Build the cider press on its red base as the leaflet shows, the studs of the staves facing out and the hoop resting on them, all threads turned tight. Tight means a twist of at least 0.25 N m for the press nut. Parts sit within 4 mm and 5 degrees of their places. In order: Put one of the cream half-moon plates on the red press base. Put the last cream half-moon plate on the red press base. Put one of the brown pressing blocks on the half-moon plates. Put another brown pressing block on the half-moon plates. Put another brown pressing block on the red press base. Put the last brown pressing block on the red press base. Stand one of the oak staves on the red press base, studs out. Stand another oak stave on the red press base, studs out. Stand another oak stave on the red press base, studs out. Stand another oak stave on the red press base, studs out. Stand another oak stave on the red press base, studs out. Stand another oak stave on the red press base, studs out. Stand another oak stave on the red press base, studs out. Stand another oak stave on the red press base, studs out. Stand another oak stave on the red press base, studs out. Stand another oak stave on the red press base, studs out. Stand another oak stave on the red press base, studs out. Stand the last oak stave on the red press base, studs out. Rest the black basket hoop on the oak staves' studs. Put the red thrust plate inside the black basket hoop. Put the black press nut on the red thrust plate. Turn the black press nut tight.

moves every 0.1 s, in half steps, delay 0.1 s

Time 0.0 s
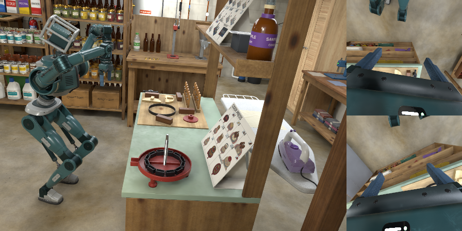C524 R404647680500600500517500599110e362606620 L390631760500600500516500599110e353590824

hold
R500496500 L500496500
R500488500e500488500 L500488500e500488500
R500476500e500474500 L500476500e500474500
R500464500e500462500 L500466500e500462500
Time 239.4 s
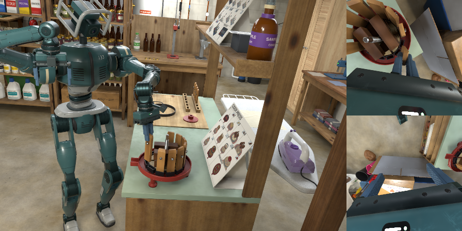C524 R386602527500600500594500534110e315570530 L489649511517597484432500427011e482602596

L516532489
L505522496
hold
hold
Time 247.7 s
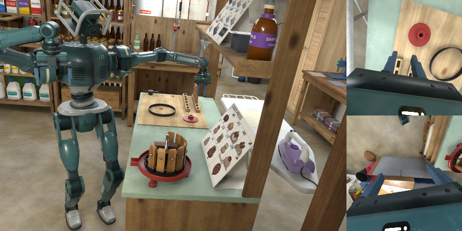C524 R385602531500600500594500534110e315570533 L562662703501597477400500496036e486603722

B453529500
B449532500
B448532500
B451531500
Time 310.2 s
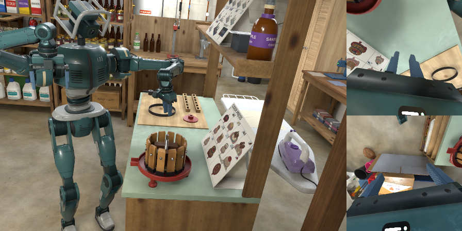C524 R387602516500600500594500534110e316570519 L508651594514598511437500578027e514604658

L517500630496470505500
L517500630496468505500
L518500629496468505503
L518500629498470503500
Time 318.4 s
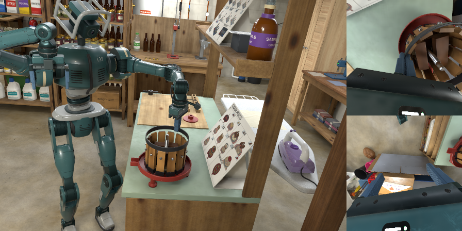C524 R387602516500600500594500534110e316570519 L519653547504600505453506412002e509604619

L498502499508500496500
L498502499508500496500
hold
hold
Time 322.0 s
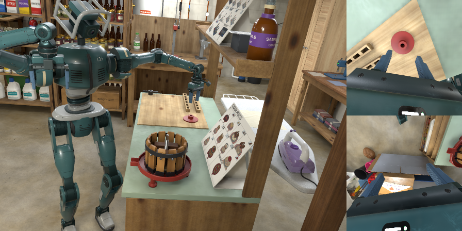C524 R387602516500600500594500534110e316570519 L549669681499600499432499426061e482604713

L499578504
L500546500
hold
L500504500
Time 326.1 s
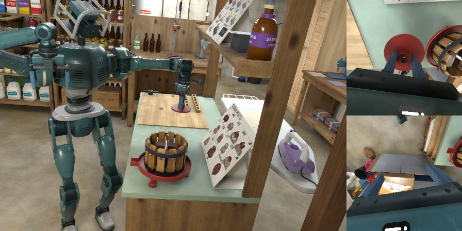C524 R387602516500600500594501534110e316570519 L522640585500600500479500402035e514602661

L467496375500480500500
L467496375500480500500
L467494375498478499500
L467494375498478499500
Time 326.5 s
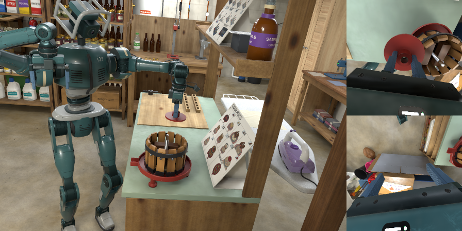C524 R387602516500600500594501534110e316570519 L515640558500600501494501400035e514601635

L467494375498480499500
L471496386498482499500
L475498404498484499500
L485508436498490499500
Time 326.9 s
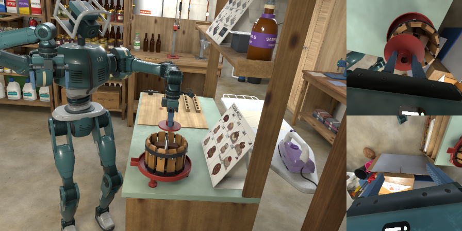C524 R387602516500600500594501534110e316570519 L508640532500600500509500400035e504599609

L494518468498496499500
L502514491
L503502500
hold
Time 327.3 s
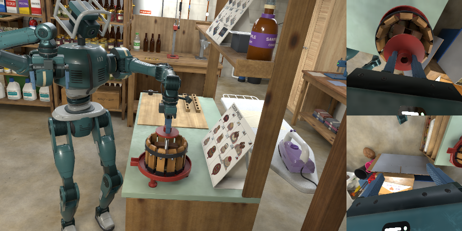C524 R387602516500600500594501534110e316570519 L506643526500600500512500401035e498600600

hold
L502504501501498498500
L504514501501498496500
L503522500
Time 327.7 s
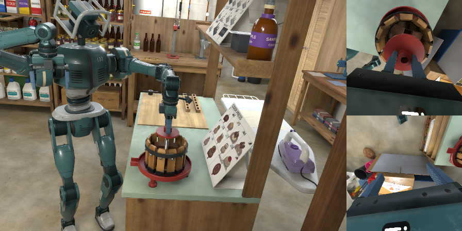C524 R387602516500600500594500534110e316570519 L507644526501600500513500401035e498600600

L500524500501500498500
L499530502
L499538502
L499544502
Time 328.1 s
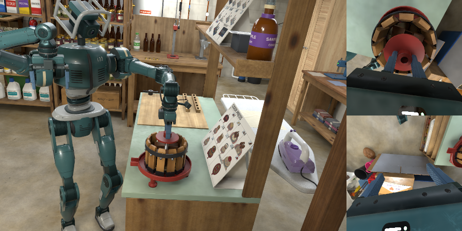C524 R387602516500600500594500534110e316570519 L507651526502600501513501401035e498603600

L500542500
L500536500
L499526502
L499516502
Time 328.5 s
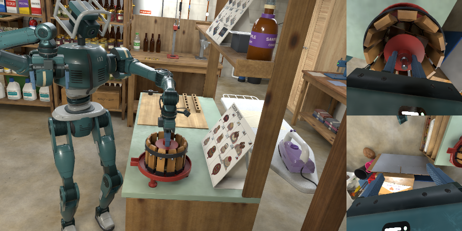C524 R387602516500600500594500534110e316570519 L507660526502600501513501401035e498608601

L500508500
hold
hold
hold
L499502502500500500515
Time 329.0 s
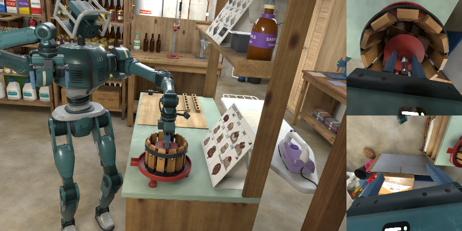C524 R387602516500600500594500534110e316570519 L507662526502600501513500401035e498609601

hold
hold
hold
hold
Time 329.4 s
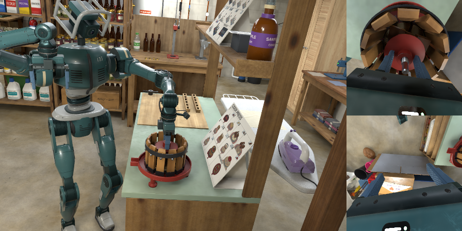C524 R387602516500600500594500534110e316570519 L507662526502600501513500401050e498609601

hold
L500486500
L500462500
L497438508
L492424521
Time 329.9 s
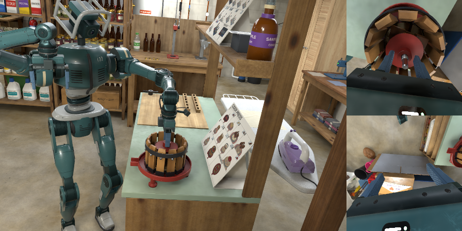C524 R387602516500600500594500534110e316570519 L507657526502600501513500401050e498607601

L484432545500502500503
L471458576
L461482598500504503503
L456496612500506503500e548504599
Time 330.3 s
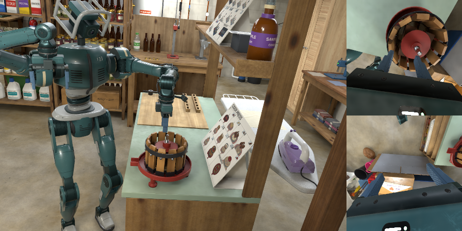C524 R387602516500600500594500534110e316570519 L502645538503600500512500401056e505602610

L452500617e538500599
L451500618503504502500
L451504618502504504505
L451508618502506504500
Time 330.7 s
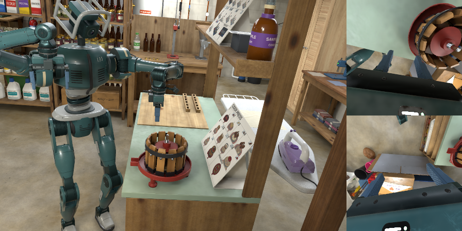C524 R387602516500600500594500534110e316570519 L492645562502600500508500400060e513603631

L453524615
L457544608503504502500
L462568594503504502503
L470592573
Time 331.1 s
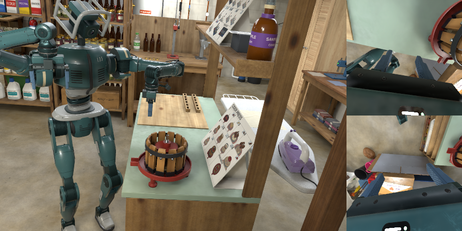C524 R387602516500600500594500534110e316570519 L483652585501600500505500400063e515606651

L480608550500502503500
L490614527
L495602514e495524506
L499576504e496518495
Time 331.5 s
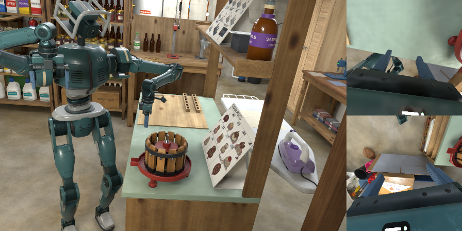C524 R387602516500600500594500534110e316570519 L479675594500600500503500400064e513613662

L500544500
L499520502
L500504500
hold
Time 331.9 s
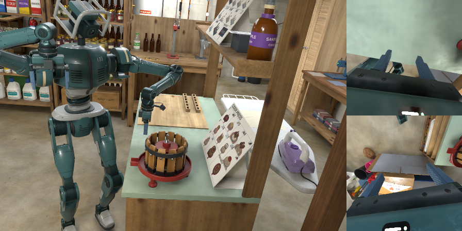C524 R387602516500600500594500534110e316570519 L479683595500600500503500400064e513615662

hold
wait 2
B495503500
B486509500
B476515500
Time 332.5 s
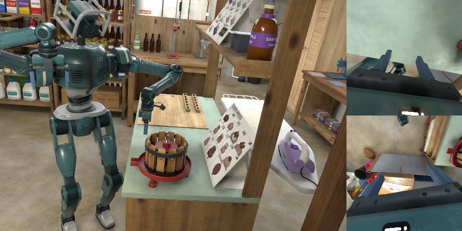C524 R387602517500600500594500534110e316570520 L479683596500600500503500400064e513615662

B466521500
B458526500
B452530500
B447532500
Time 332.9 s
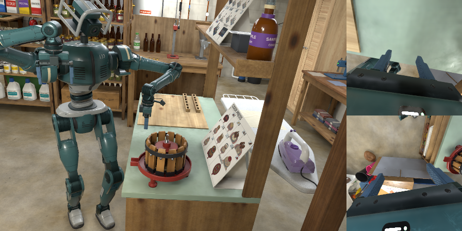C524 R386602535500600500594500534110e316570535 L478683614500600500503500400064e512615678

B444534501
L499500502 B443535501
B444535500
B447533500
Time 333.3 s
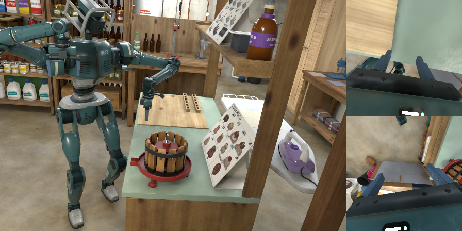C524 R385602564500600500594500535110e314570563 L476683642500600500504500400064e511615706

B451531500
B457527500
B464522500
B473517500
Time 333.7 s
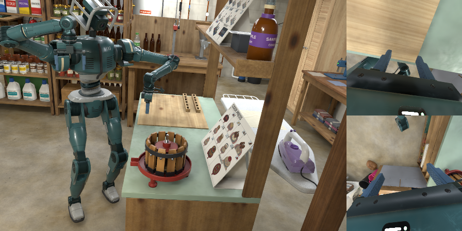C524 R383601588500600500594501535110e313570588 L475683666500600500503500400064e509615731

B482511500
hold
B498501500
hold
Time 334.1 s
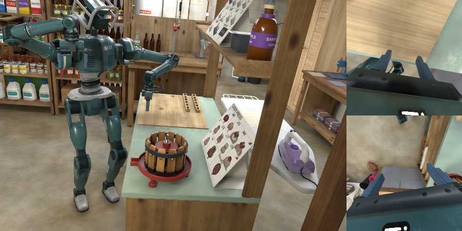C524 R383601596500600499594501535110e312570598 L475683674500600500504500400064e509615741

B498501500
B497502500
B495503500
B495503500
